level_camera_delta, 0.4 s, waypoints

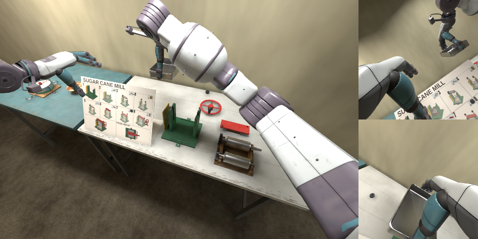R -59 336 642, 0 100 3, 33 -3 94, 119, tips 22 -25 145, 30 140 145, 6 139 148. L -381 325 530, 23 85 48, -37 53 -77, 119, tips 21 14 152, 30 -130 154, 6 -130 154. Base. Head 0 48. Camera 660, 0 74 67, 100 0 0

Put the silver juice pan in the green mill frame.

R500499500500500500500t497523506i499480505m501482503 L500500500500500500500t500500500m500500500 B406445500
